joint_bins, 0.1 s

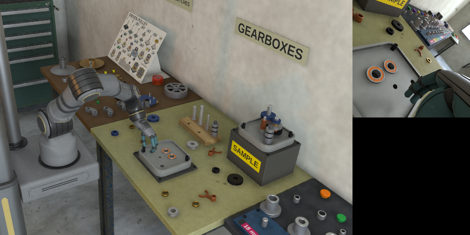R joints 82 40 88 135 -83 79 133, 370 -110 64, 0 1 -100, 17 -99 -1, 34, tips 13 16 104, 20 64 106, 5 63 105. Torso joints 538. Base. Camera -259 -1198 947, 49 71 -51, 84 -54 6

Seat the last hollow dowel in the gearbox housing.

126 128 125 128 126 127 130 116 128 128 128 128 128 128 128 128 128 128 128 128 128
